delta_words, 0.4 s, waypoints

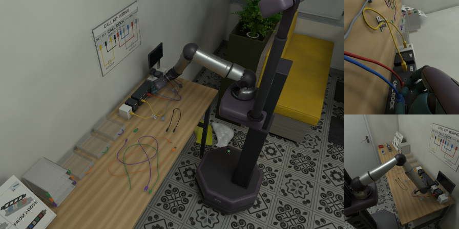R -135 1250 1441, -64 76 13, -47 -26 -84, 4, tips 17 33 107, 19 59 109, 7 45 63, -10 43 56, -22 42 51. Base. Camera 2112, 0 72 70, 100 0 0

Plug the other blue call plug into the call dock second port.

R left 8 away 4 ccw 1 close 4t501511494i502488493m500500501r499499500l501500500 B500500500
